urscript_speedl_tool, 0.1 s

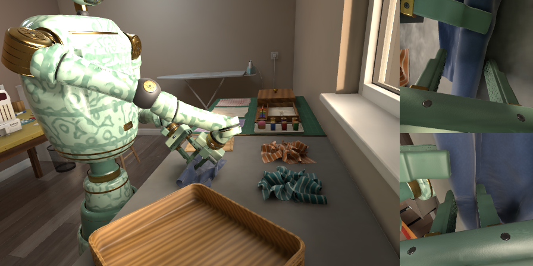R -60 420 873, -64 72 25, 69 69 -22, 26. L -53 410 925, 60 69 -41, -67 71 21, 51. Base. Camera 454, -3 33 95, 100 8 0

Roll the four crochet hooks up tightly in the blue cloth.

speedl(in_tool([0.000, 0.000, 0.000, 0.00, 0.00, 0.00]), a=5) # right
rq_move(202) # right
speedl(in_tool([-0.015, -0.004, 0.025, 0.00, 0.00, 0.00]), a=5) # left
rq_move(143) # left
set_base([0.000, 0.000, 0.00])
